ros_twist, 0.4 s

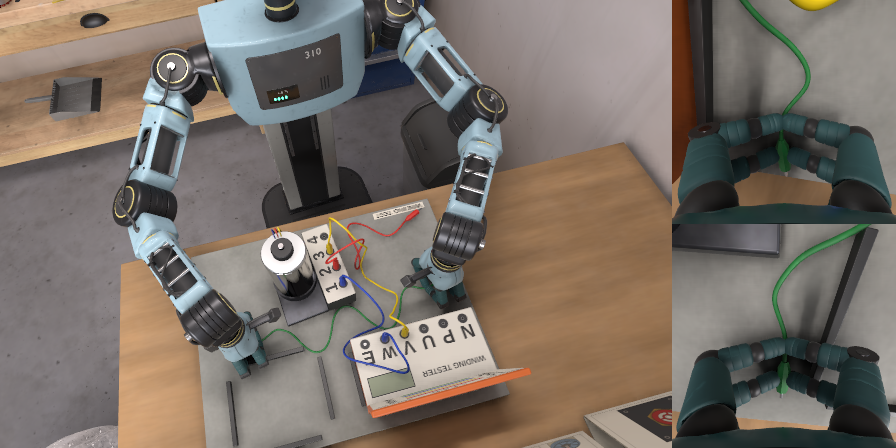R 577 -261 8, 0 5 -100, 99 11 1, 0, tips 19 -5 109, 19 7 109, -19 10 106, -19 -12 107. L 578 135 8, 1 -5 -100, -99 -15 0, 0, tips 19 5 109, 19 -7 109, -19 -11 107, -19 11 107. Base. Camera 818 -99 848, -47 9 -88, 31 95 -7

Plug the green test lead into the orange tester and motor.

right_twist: {linear: {x: 0.002, y: 0.001, z: 0.061}, angular: {x: 0.12, y: -0.01, z: -0.03}}
right_gripper: {position: 0.000}
right_thumb: {thumb_x: 0.000, thumb_y: 0.000, thumb_z: 0.000}
right_index: {index_x: 0.000, index_y: 0.000, index_z: 0.000}
right_middle: {middle_x: 0.000, middle_y: 0.000, middle_z: 0.000}
right_ring: {ring_x: 0.000, ring_y: 0.000, ring_z: 0.000}
left_twist: {linear: {x: 0.001, y: -0.001, z: 0.063}, angular: {x: -0.11, y: -0.04, z: 0.02}}
left_gripper: {position: 0.000}
left_thumb: {thumb_x: 0.000, thumb_y: 0.000, thumb_z: 0.000}
left_index: {index_x: 0.000, index_y: 0.000, index_z: 0.000}
left_middle: {middle_x: 0.000, middle_y: 0.000, middle_z: 0.000}
left_ring: {ring_x: 0.000, ring_y: 0.000, ring_z: 0.000}
cmd_vel: {linear: {x: 0.000, y: 0.000}, angular: {z: 0.000}}
